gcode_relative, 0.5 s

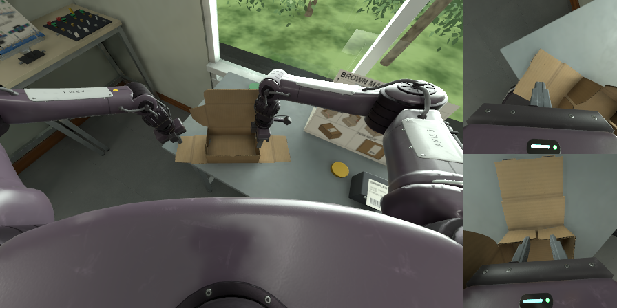R 487 -123 81, -6 0 -100, -100 -1 6, 40. L 491 238 77, 13 -7 -99, 48 -87 13, 0. Base. Head 0 63. Camera 118 1 682, 45 0 -89, 0 -100 0

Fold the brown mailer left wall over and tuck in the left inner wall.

T1 G91 G1 X0.0 Y0.0 Z0.0 A0.0 B0.0 C0.0 S41.1
T2 G91 G1 X11.7 Y34.4 Z-27.9 A3.0 B4.8 C-18.8 S0.7
